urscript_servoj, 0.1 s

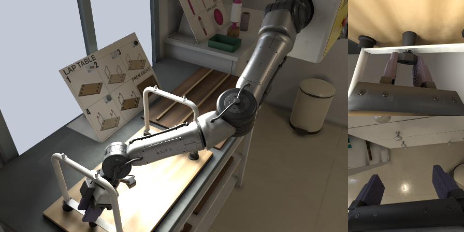R joints -56 41 14 137 -152 56 15, 201 -377 25, 42 6 -91, 14 -99 0, 94. L joints -22 65 26 51 55 -45 26, 243 920 74, 23 52 -82, -91 41 0, 31. Torso joints 349. Base. Camera -226 1188 760, 46 -65 -60, -81 -58 1
servoj([-0.9713, 0.7091, 0.2446, 2.3890, -2.6514, 0.9688, 0.2616]) # right
rq_move(0) # right
servoj([-0.3858, 1.1283, 0.4602, 0.8916, 0.9651, -0.7833, 0.4540]) # left
rq_move(172) # left
set_torso([0.349])
set_base([0.000, 0.000, 0.0000])

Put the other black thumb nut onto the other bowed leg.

servoj([-0.9716, 0.7084, 0.2446, 2.3898, -2.6531, 0.9698, 0.2618]) # right
servoj([-0.3859, 1.1271, 0.4620, 0.8879, 0.9739, -0.7799, 0.4364]) # left
rq_move(131) # left
set_base([0.000, 0.000, 0.0001])
